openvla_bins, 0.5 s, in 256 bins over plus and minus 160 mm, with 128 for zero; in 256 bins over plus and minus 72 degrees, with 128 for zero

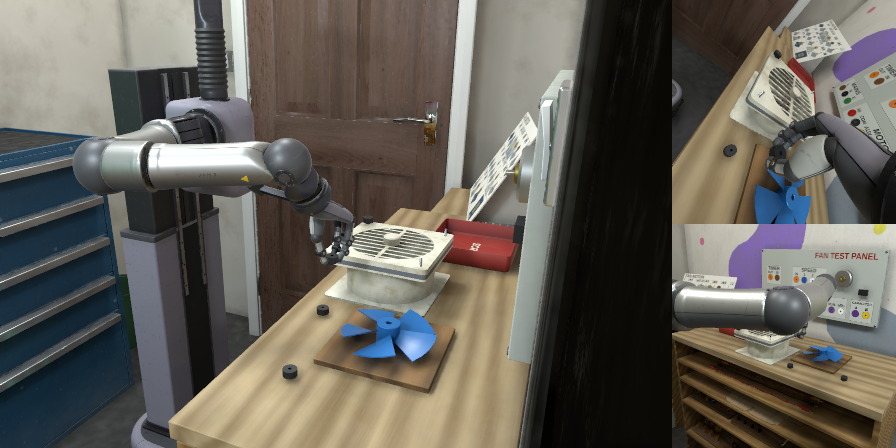R -9 54 876, 0 95 32, 73 -22 65, 15, tips 13 25 104, 20 52 104, 6 54 105, -8 36 47. Base. Camera 463, 0 -94 -33

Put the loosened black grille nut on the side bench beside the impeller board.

101 200 130 128 179 146 1 128 128 128 128 128 128 128 128 128 128 128 128 128 128 128
